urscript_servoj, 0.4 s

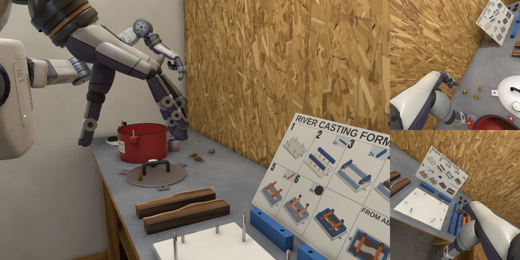R joints -37 71 81 123 89 -98 14, 344 -480 347, 0 0 -100, 100 0 0, 96, tips 15 -12 123, 21 106 124, 4 106 125, -13 107 122, -28 104 102. L joints 80 63 -49 86 86 -84 -6, 593 393 346, 0 -1 -100, -90 43 0, 72, tips 15 -4 125, 24 -90 126, 6 -90 125, -10 -41 66, -22 -39 60. Torso joints 695. Camera 304 -891 450, 28 93 -24, 95 -30 -2
servoj([-0.6515, 1.2353, 1.4190, 2.1439, 1.5543, -1.7082, 0.2437]) # right
rq_move(0) # right
set_thumb([0.015, -0.012, 0.123]) # right
set_index([0.021, 0.106, 0.124]) # right
set_middle([0.004, 0.106, 0.125]) # right
set_ring([-0.013, 0.107, 0.122]) # right
set_little([-0.028, 0.104, 0.102]) # right
servoj([1.3948, 1.1022, -0.8631, 1.4923, 1.5089, -1.4648, -0.1041]) # left
rq_move(64) # left
set_thumb([0.015, -0.004, 0.125]) # left
set_index([0.024, -0.090, 0.126]) # left
set_middle([0.006, -0.090, 0.125]) # left
set_ring([-0.010, -0.041, 0.066]) # left
set_little([-0.022, -0.039, 0.060]) # left
set_torso([0.695])

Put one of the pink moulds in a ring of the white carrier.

servoj([1.3799, 1.1464, -0.8080, 1.2107, 1.6091, -1.5317, -0.5162]) # left
set_thumb([0.015, -0.003, 0.125]) # left
set_middle([0.006, -0.091, 0.125]) # left
set_little([-0.021, -0.039, 0.060]) # left
